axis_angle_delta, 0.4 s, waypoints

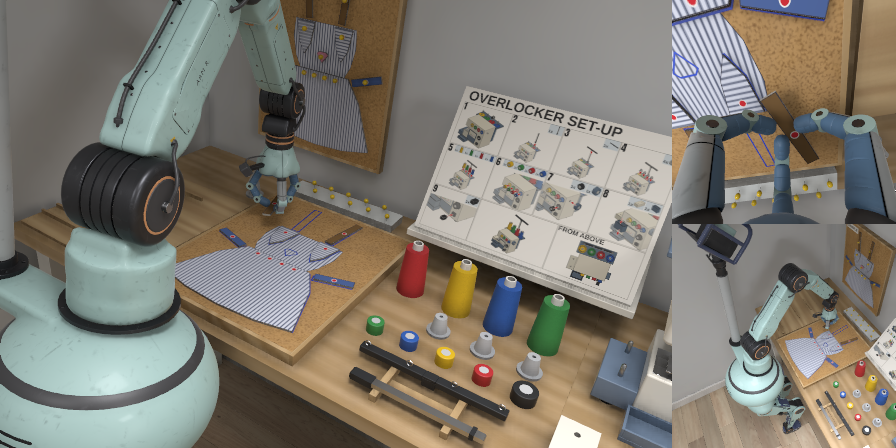R 452 81 37, -1 1 -100, 69 73 0, 19, tips 0 -18 132, 18 10 133, -12 4 132. Base. Camera -525 -574 668, 78 40 -49, 50 -86 9

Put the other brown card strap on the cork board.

position: 3.5 -5.8 -2.0; rotation: -0.03 0.00 -1.00 12.1; gripper: 0.3; thumb: 0.0 0.1 0.0; index: -0.4 -0.2 -0.2; middle: 0.4 0.0 -0.2
base: -0.1 0.0 0.0
